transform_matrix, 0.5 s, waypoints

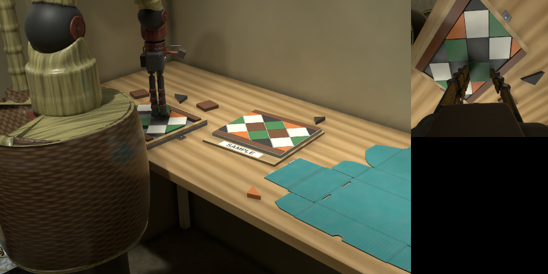R 390 268 57, 0 0 -100, 55 83 0, 54. Base. Camera -281 -1201 709, 44 79 -43, 86 -51 -5
matrix: -0.832 0.555 0.002 0.390 0.555 0.832 0.001 0.268 -0.001 0.002 -1.000 0.057; gripper: 0.054
base: 0.000 0.000 0.000

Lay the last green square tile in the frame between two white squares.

matrix: -0.837 0.547 0.001 0.390 0.547 0.837 0.000 0.269 -0.001 0.001 -1.000 0.051; gripper: 0.046
